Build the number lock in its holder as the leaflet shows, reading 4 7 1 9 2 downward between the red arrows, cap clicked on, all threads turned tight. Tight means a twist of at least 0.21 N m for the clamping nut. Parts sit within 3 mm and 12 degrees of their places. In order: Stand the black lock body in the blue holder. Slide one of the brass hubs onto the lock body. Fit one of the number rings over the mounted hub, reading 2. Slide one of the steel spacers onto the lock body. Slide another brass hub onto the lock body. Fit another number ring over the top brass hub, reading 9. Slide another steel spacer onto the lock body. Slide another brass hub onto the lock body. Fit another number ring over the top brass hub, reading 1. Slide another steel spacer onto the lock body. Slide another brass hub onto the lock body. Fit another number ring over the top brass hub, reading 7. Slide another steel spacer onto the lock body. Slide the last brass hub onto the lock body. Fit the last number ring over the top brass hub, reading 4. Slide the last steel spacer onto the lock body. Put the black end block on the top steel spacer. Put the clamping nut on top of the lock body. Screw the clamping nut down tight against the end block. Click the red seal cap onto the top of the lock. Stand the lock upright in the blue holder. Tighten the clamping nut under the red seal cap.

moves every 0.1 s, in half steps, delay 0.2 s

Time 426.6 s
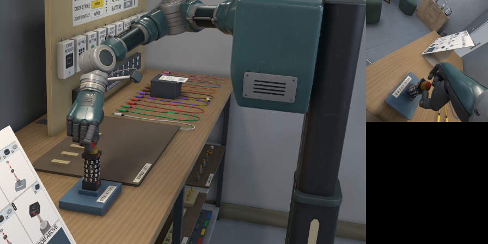C518 R454615537500600500494500400019t516523606i517571607m506543574r490540566l479539560e497541625

R502500498t501504500i500496500
R502502498t501509500i501491500
Rt501506500i500498500
Rt501508497i501493497m500500498r500500498l500500498
Rt502516492i503486491m500500497r500500497
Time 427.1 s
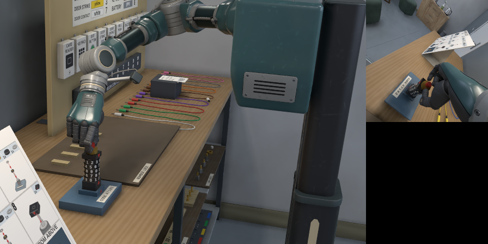C518 R454615537500600500494500400012t517527607i517566608m506543574r490540566l479539560e497541625

R502502498t502521489i504479488m500500497r500500497l500500497
R502504498t502520490i504481489m500500497r500500497
R504508496500504500500t502518492i502482491m500500497r500500497l501501498
R504508496500512500500t503520490i502481490m500500497r500500497l501501498
